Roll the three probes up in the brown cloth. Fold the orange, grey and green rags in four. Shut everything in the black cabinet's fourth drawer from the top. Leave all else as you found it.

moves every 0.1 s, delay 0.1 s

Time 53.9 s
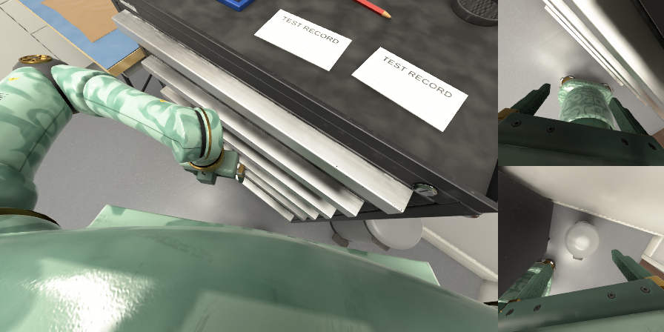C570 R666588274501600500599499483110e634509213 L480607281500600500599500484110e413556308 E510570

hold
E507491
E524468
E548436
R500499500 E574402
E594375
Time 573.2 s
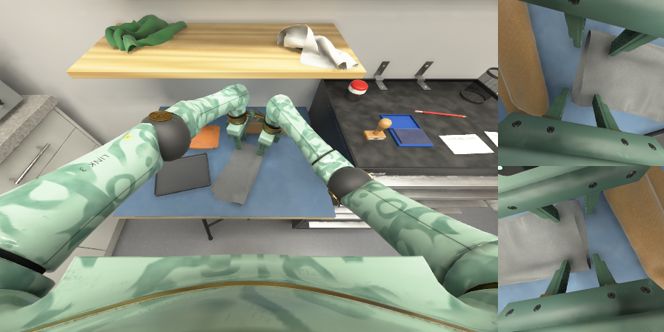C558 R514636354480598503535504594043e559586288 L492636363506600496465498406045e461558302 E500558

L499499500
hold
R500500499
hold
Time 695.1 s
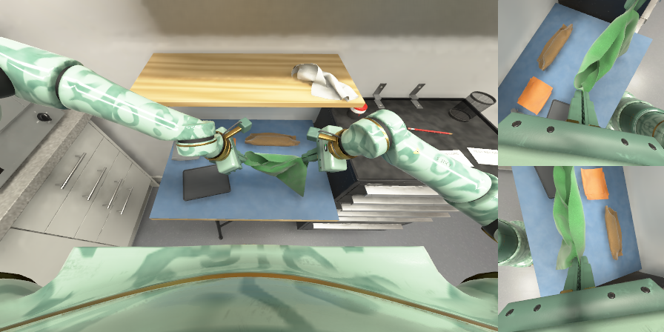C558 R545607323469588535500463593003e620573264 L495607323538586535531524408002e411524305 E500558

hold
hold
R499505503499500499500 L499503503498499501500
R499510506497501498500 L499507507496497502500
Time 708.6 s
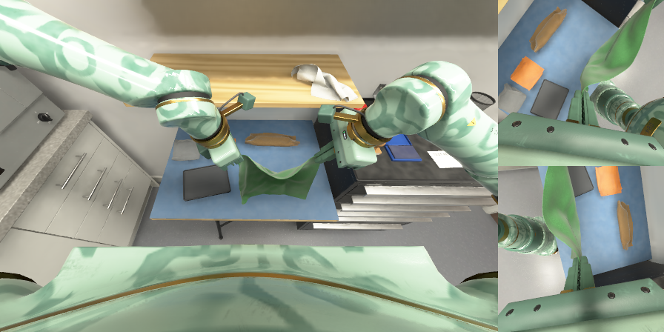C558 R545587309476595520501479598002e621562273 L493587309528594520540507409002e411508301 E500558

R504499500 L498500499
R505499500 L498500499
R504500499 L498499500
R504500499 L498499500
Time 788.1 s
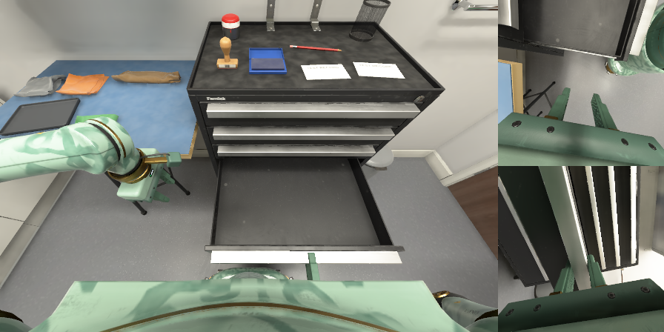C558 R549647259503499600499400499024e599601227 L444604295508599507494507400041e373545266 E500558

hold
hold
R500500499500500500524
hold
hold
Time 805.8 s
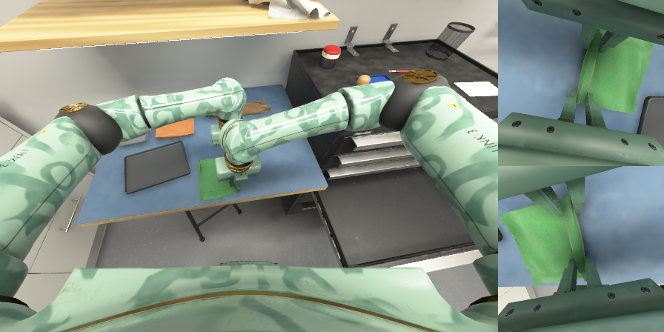C558 R490617307487599505596512523016e566542306 L484617329493597479404488477017e427555304 E500558

R497502499500500500493 L496501499500500501493
R497502499500499500493 L496501499500500501493
R498501499500499500494 L496502500
R498502499500500500494
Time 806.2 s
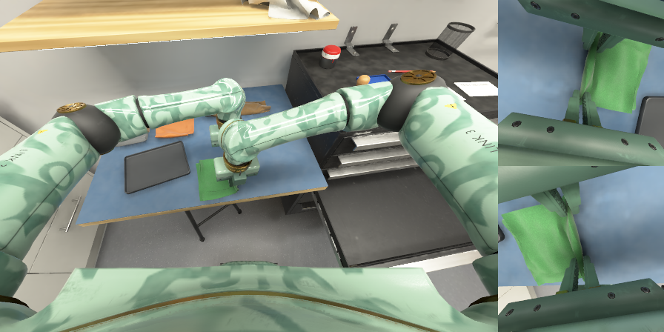C558 R489617307486599504596512524012e565542307 L483617329492597479404487477008e426554304 E500558

R499502499500500500495
hold
hold
L498501500
R499501499
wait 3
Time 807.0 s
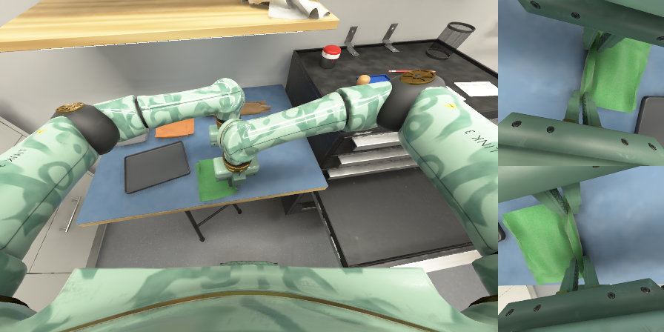C558 R488617307486599504596513524011e565542306 L483617329492597479404487477008e426554303 E500558

R498497499500501498500 L498496500500500498500
R497491499501501496500 L497491500501500497500
R496484500501500495500 L496484500502500495495
R495478500501500494500 L496478499502499494500
R495475500501499494500 L495475499501498494500
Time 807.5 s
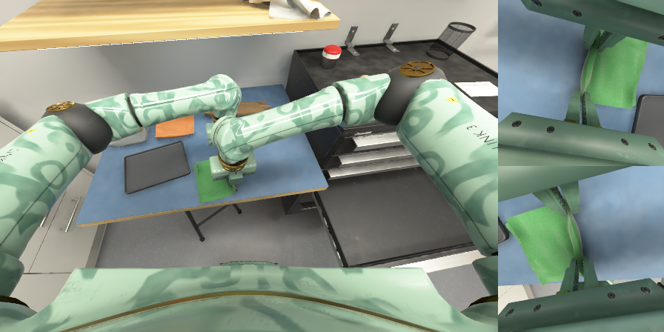C558 R487614307490599505597508524011e562538307 L482614328496598480403491477004e422553303 E500558

R495476499501498496500 L494476499500498496500
R495476499501498498500 L494475499500498498500
R495476499501498498500 L495475499501498499500
R496476499500497498500 L495476499501497498500
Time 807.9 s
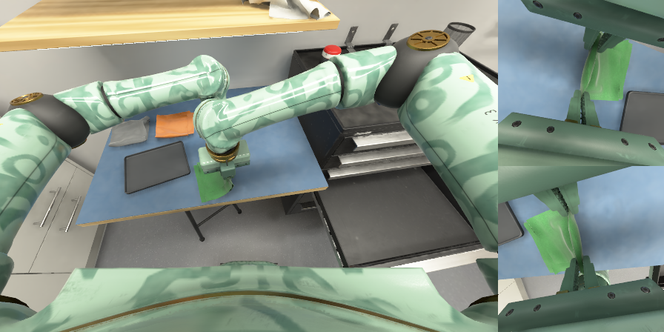C558 R485603307496600506597502526011e557529307 L479603328503598481404498474004e416548302 E500558

R498476500500496498500 L494476499500497498500
R501474502500493499500 L494474499499493499500
R503473502500489500500 L495474499500489500500
R505475503500486500500 L495475500500486500500
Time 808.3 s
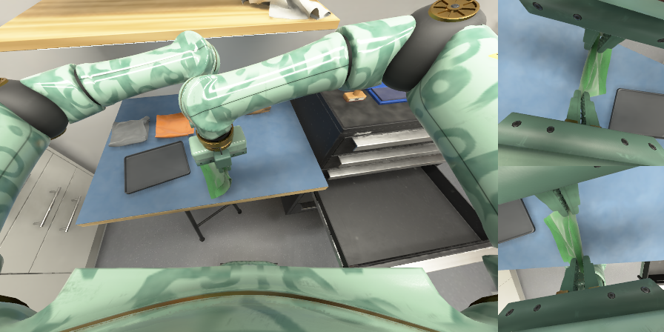C558 R484593307498600506595500532011e556522306 L477593328507598482405500468004e411541302 E500558

R506479504500486500500 L496479500500486500500
R507486506500486500500 L498486500500486500500
R508493506501487500500 L500493500500486501500
R509497505501487501500 L501496499500487501500
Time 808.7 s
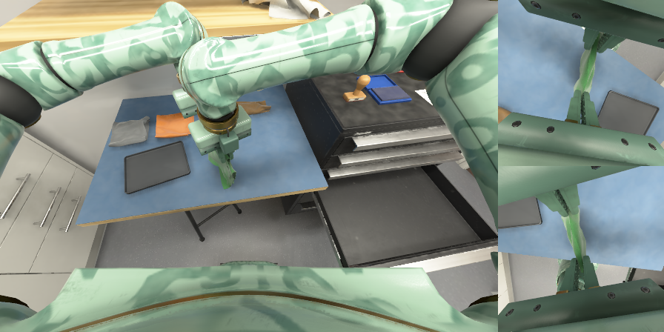C558 R487584309496600506586500551011e560519306 L475584328510598484414501449004e408535301 E500558

R508497505501487501500 L502496499500487501500
R509497506501486501500 L502497499500486500500
R510498506501486501500e514512501 L502498499501486500500
R510498506501487501500 L502498498501487501500
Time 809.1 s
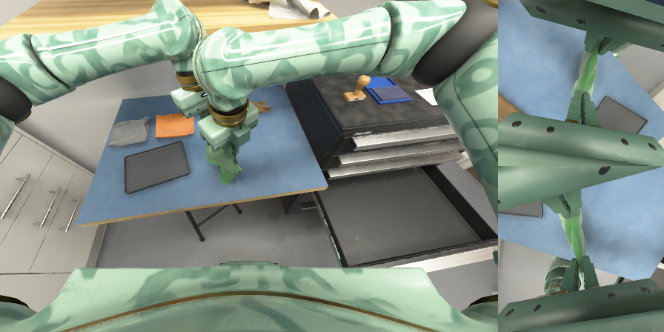C558 R490583311494600507574500567011e565521306 L476583328512598486426500433004e407533300 E500558

R510499506501487500500 L503498497500487501500
R510498506501486500500 L504498498500486501500
R511499506501486501500 L503499498501486500500
R511499506501487501500 L504499498501487500500
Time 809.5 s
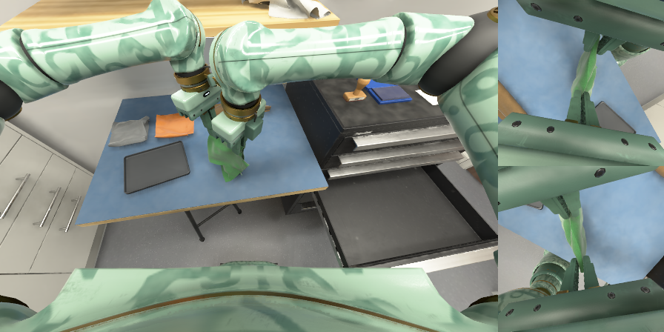C558 R495582314492599507559500581011e571525306 L477582327513599490441499419004e406530300 E500558

R510499506500487501500 L504499497500487500500
R510500506500487500500 L504499497500487501500
R510500506500487500500 L505500497500486500500
R510500507500486500500 L506500497500486500500
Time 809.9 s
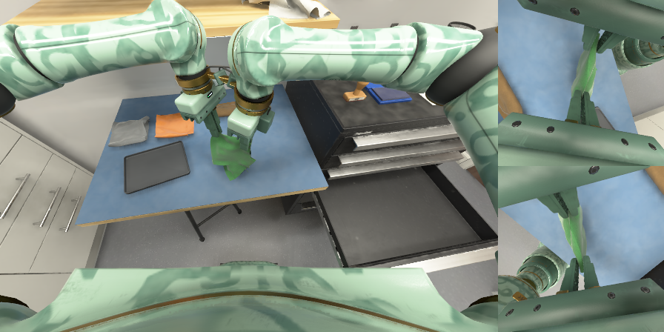C558 R499582317489599505542500591011e577529305 L479582326514599493458500409004e406529300 E500558

R511500507500486500500 L507499497500486500500
R511499507500487500500 L509499497500486500500
R511499507500487500500 L510500497500487500500
R510500507500486500500 L510500497500487500500
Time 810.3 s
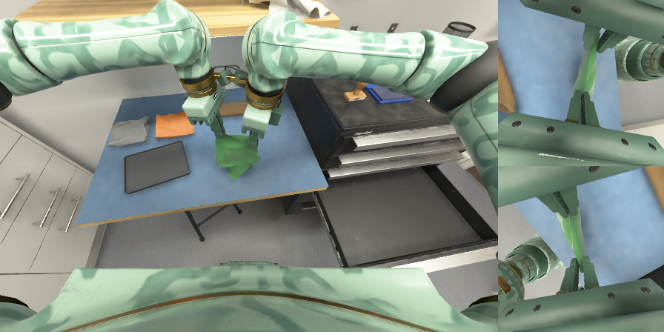C558 R504582320488599503523500597011e581532304 L482582325515599496478500402004e407527300 E500558

R510500507501487500500 L509499496500487500500
R509500506501490500500 L508499496500489500500
R507499504500492500500 L506499497500492500500
R503499502
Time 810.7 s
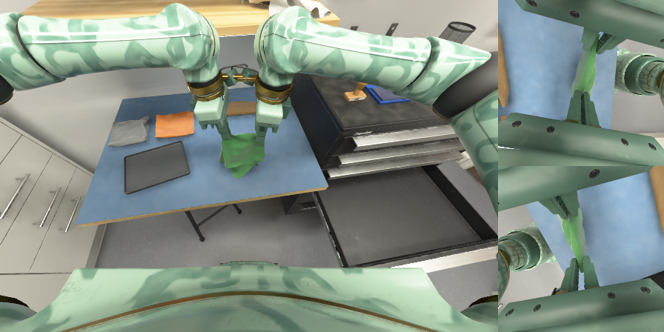C558 R508582323488599501505499600010e584534303 L486582324515599499496500400004e409525301 E500558

hold
hold
L500500500500499500500
hold
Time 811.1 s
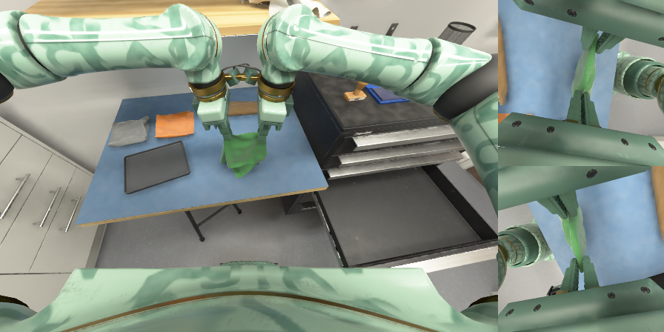C558 R509582324488599500501500600010e584535303 L486582324516599500499500400004e410524301 E500558

hold
L500499499
hold
hold
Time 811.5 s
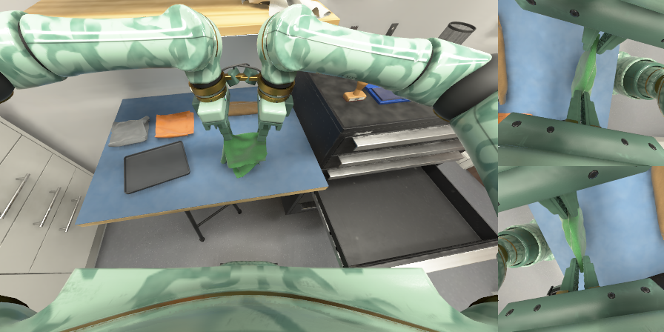C558 R509582324488599500501500600010e584535303 L486582324515599500500500400004e410524301 E500558

hold
hold
hold
hold
R498499499500500503500 L498497499500500501500
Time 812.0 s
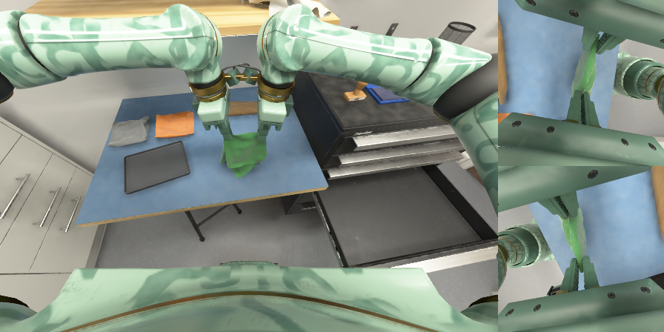C558 R509582324488599500501500600010e584535303 L486582324515599500500500400004e410524301 E500558

R495498498500499506500 L495494498500500502500
R492497497500499510500 L492490496500500503500
R488497496500500513500 L490488496500500504500
R487497496500500514500 L490488496500500504500
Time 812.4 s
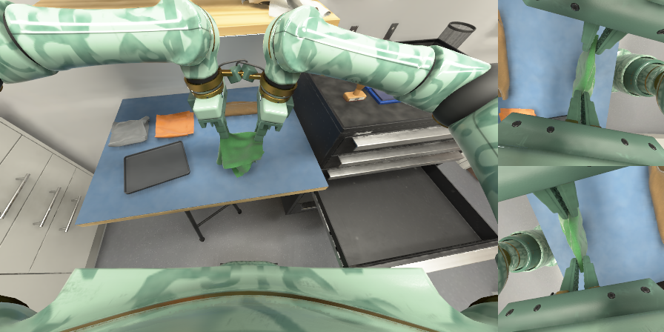C558 R506581323477597500500500600010e586537302 L484579323512599500500500400004e409522300 E500558

R487498496500500514500 L490489496500500504500
R488498497500500514500 L491489496500500505500
R488498497500500515500 L492490496500500505500
R489498497500500515500e507526491 L493491497500500504500
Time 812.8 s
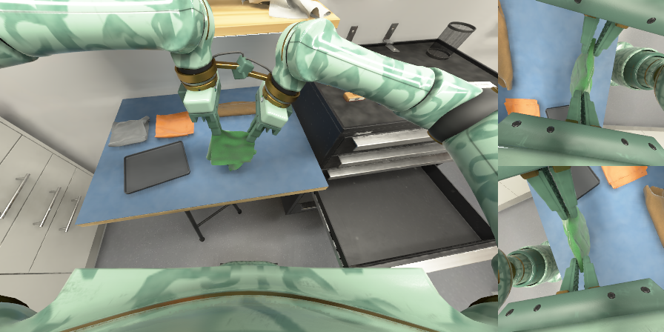C558 R501580322458591501500500600010e590545300 L480574322506600500500500400004e408517299 E500558

R489499497500500514500 L493492497500500504500
R488500497500500514500 L494492497500500504500
R488500497500500514500 L494492497500500504500
R489501497500500515500 L495492498500500504500
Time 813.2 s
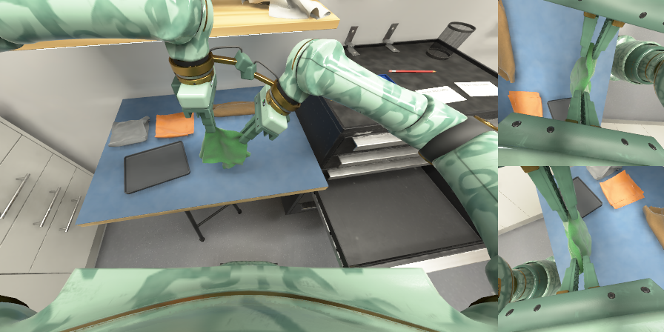C558 R496580321440580500500500600010e593556296 L477571321501600500500500400004e408513298 E500558

R489501497500500515500 L495493498500500504500
R489501498500500515500 L495494498500500504500
R489500498500500515500 L495495497500500504500
R489500498500500514500 L495495498500500503500
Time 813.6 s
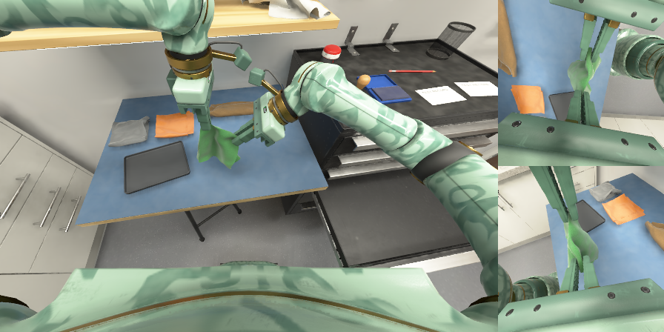C558 R491581320424565500500500600010e594566291 L475568320495600500500500400004e409509297 E500558

R489500498500500514500 L496494498500500503500
R488500498500500514500 L496495498500500503500
R489501498500500515500 L497495498500500503500
R489500498500501515500 L497496498500500503500
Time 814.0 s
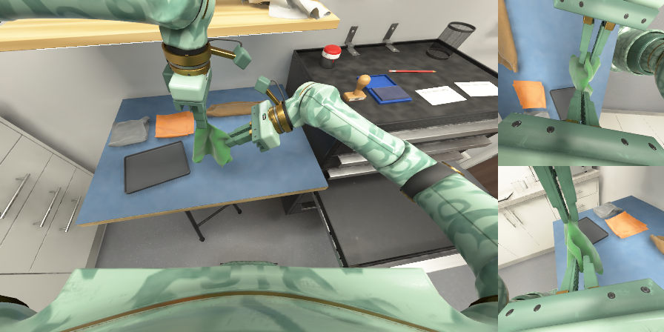C558 R486581320413549500500500600010e594575286 L473566319491600500499500400004e410507297 E500558

R489500498500501514500 L497496498500500503500
R489500498500500514500 L497496499
R489500499500500515500 L497496499
R489499499500500515500 L498497499500499501500
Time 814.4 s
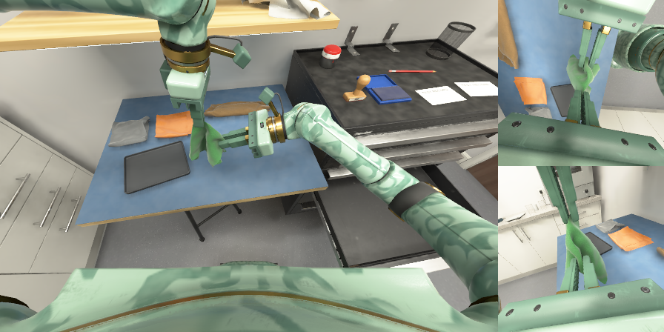C558 R482581319404529500500500600010e591585279 L472565319487599500499500400004e411505296 E500558

R490499498500500514500 L498497498
R492499499500500511500 L499498499500500501500
R494499499500501508500 L499498499
L499499499
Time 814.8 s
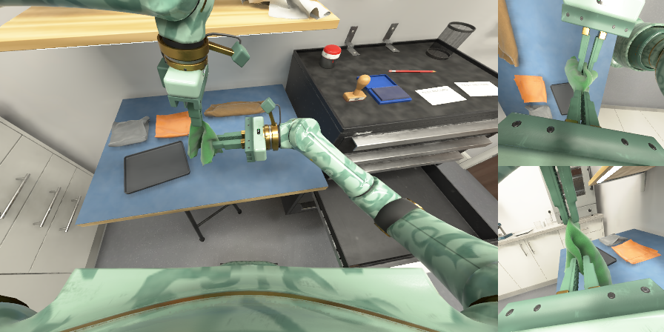C558 R478581319401511500500499600010e585593273 L471564319486599500500500400004e411504296 E500558

R499500499
hold
hold
hold
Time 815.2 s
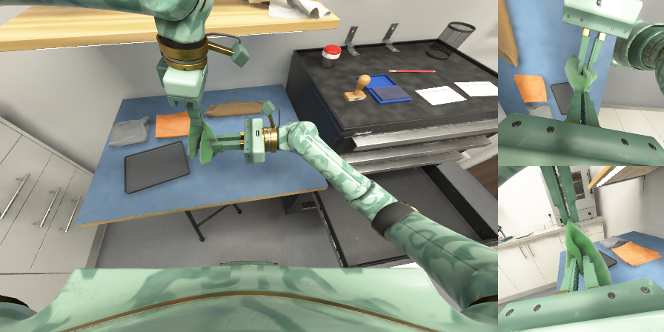C558 R477582319400509501501500600010e584595271 L471564318486599500500500400004e410503296 E500558

hold
hold
hold
hold
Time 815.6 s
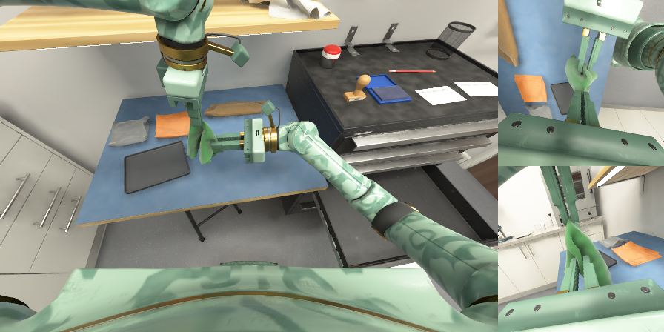C558 R477582319400509501501500600010e584595271 L471564318486599500500500400004e410503296 E500558

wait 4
R500500499500501499500
R500500498499504498500
R501500496499507496500
R502500495499509495500
R503499496499509495500
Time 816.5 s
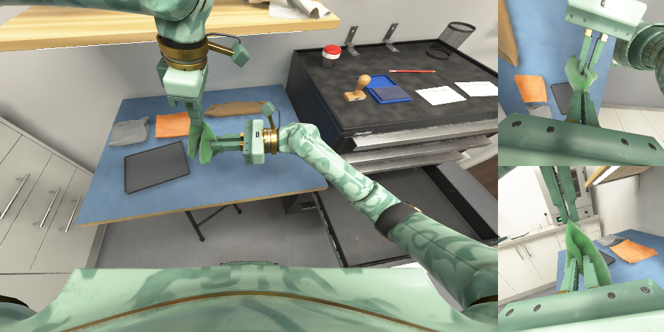C558 R477582318401513506507500600010e586594271 L471564318486599500500500400004e411503295 E500558

R502499496499509495500
R502499496499510495500
R503499497499510495500
R503498497499510495500
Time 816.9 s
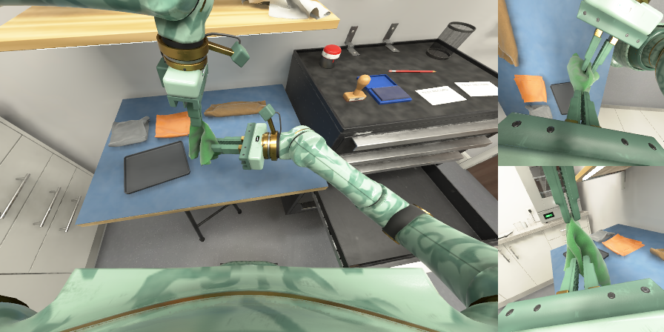C558 R478582316404520520520501598010e588594269 L471564318486599500500500400004e410503295 E500558

R503498498499510494500
R504498498498508493500
R504498498498506493500
R504497497497504491500
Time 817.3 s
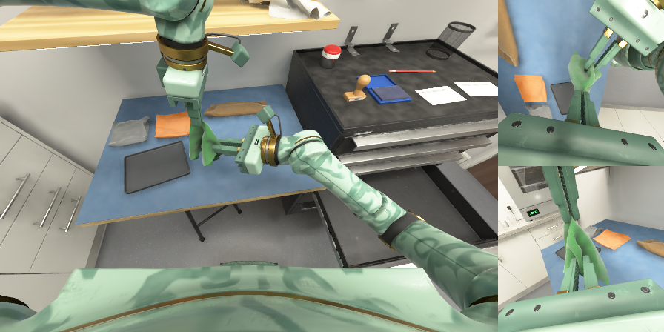C558 R480581316410529532534500594010e586597266 L471564318486599500500500400004e411503296 E500558

R505497497496502490500
R506497497496500489500
R506496497496499489500
R506496498496499491500e499487516
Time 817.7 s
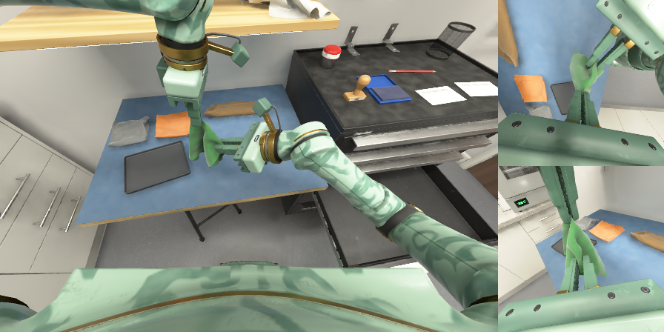C558 R482580315416542534537500593010e585594272 L471564318486599500500500400004e411503296 E500558

R504497499497500494500e499491510
R502498499499500497500e499495506
hold
hold
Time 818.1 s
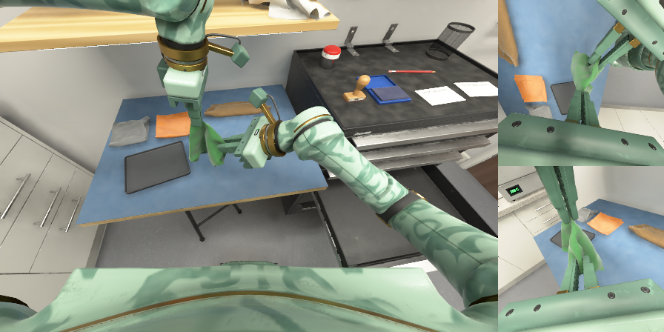C558 R484579314420551532537500593010e585590277 L471564319486599500500500400004e411504296 E500558

hold
hold
hold
R503500499499499498500 L501500499500500499500
R506500499499497495500 L503501499500500498500
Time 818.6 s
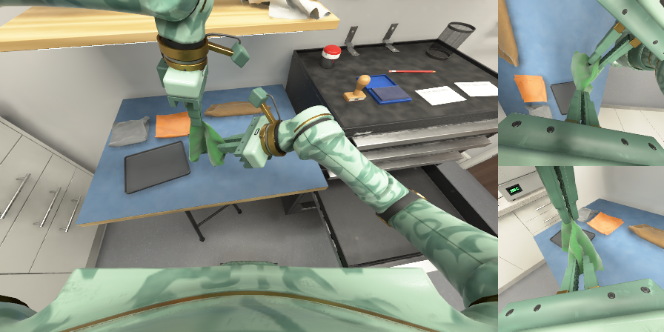C558 R484579314420552531537500593010e585589277 L471564319486599500500500400004e411503296 E500558

R510499499498495492500 L505503498500500497500
R512499499497493490500 L506504497500500497500
R514500499497492489500 L507504496500500496500
R513500498498492489500 L507504496500500496500
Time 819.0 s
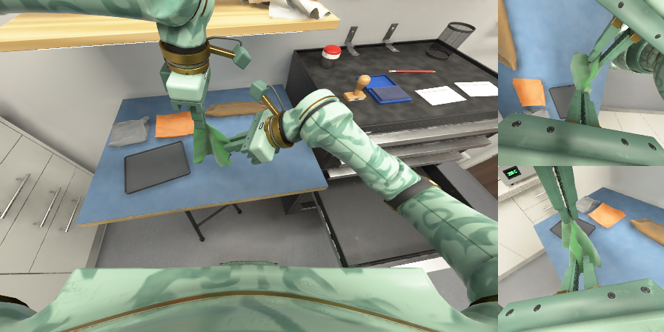C558 R489579314425562524530499596010e588583282 L473565318490600500499500400004e410505296 E500558

R513499498498493489500 L507504496499499496500
R512499498497493488500 L506504496499500496500
R512499498497493488500 L506504495500500496500
R511499498497493489500 L506504495500500496500
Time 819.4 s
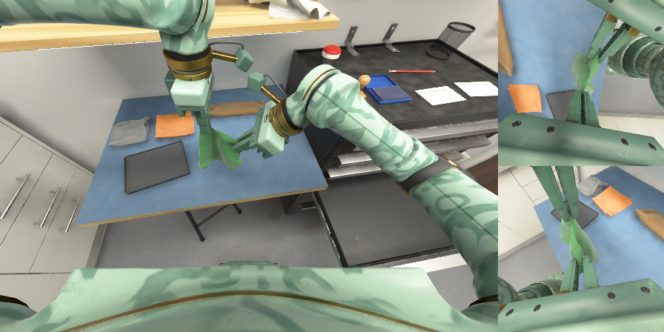C558 R494579313434574514519499598010e591573288 L476567316496600500499500400004e409508297 E500558

R510499497498493489500 L506505494500499496500
R509499498499493489500 L506505494500498496500
R509499498499493489500 L506505494500497496500
R509499497500493488500 L506505494500496497500
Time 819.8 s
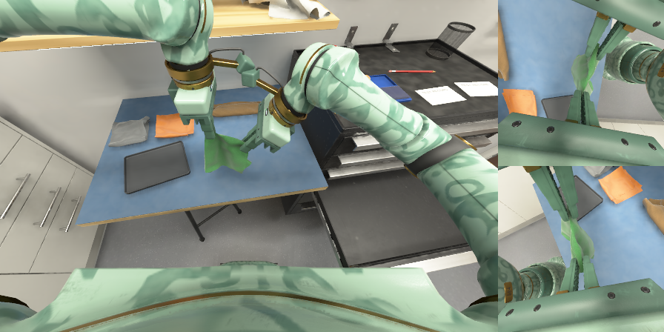C558 R498578313446584505509499600010e591564294 L478570314502600500501500400004e408510297 E500558

R509498497501493488500 L506505493501495497500
R509498497501493489500 L506505492501495496500
R508498497500493489500 L506505492500495496500
R508499497500493488500 L506505491500495496500
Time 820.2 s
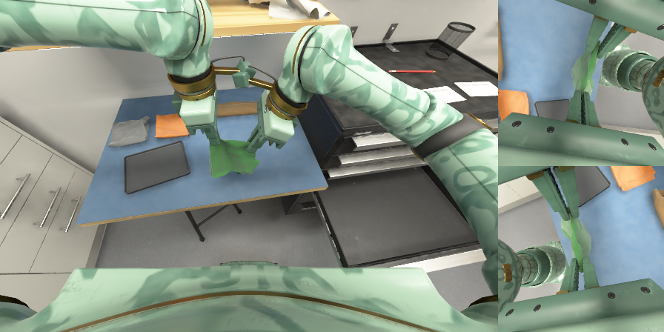C558 R502578311460592501498498600010e590555298 L481572311507600501508500400004e407512297 E500558

R508498497501493488500 L506505491500495496500
R508498496501493489500e491484507 L506505490500495496500
R507498496501493489500 L506506490500495496500
R506499496501493489500 L506506491501496497500
